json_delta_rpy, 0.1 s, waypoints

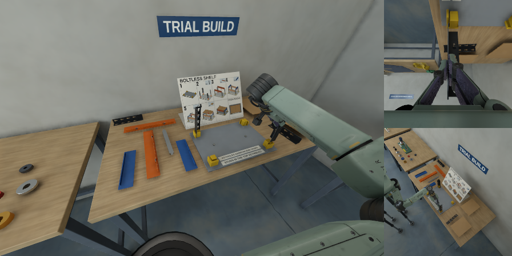R 527 -538 178, 0 -71 -70, 100 0 0, 2. Base. Head -20 39. Camera 237 -29 507, 73 -26 -63, -34 -94 0

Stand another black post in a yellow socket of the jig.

{"arm": {"position": {"x": 1.2, "y": 1.3, "z": -11.2}, "rotation": {"roll": 1.1, "pitch": -0.4, "yaw": -0.3}, "grip": 0.00}, "base": {"forward": -0.6, "left": 0.5, "turn_left": 0.0}}
